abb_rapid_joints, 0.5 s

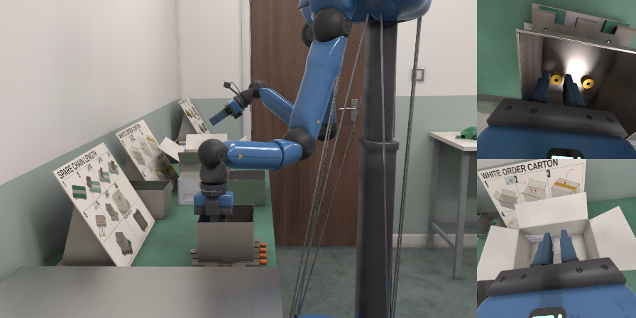R joints 22 -12 137 24 -75 156, 484 -287 266, 82 9 -57, 11 -99 0, 19. L joints 44 17 82 0 -99 44, 410 540 62, 0 0 -100, -100 2 0, 29. Torso joints 791. Base. Camera 292 1748 512, 4 -98 -19, -100 -4 -1
T_ROB_R: MoveAbsJ [22.3,-12.3,137.1,24.2,-74.5,155.6], vmax, fine, tool0;
T_ROB_R: g_MoveTo 19.1;
T_ROB_L: MoveAbsJ [44.4,17.3,82.0,-0.1,-99.2,44.2], vmax, fine, tool0;
T_ROB_L: g_MoveTo 29.3;
Set_torso [790.7];
Set_base [0.0,0.0,0.0];

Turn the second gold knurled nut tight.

T_ROB_R: MoveAbsJ [22.2,-12.3,137.1,24.1,-74.5,155.7], vmax, fine, tool0;
T_ROB_L: MoveAbsJ [44.2,17.4,81.9,-0.4,-99.1,107.0], vmax, fine, tool0;
Set_base [0.1,0.0,0.0];
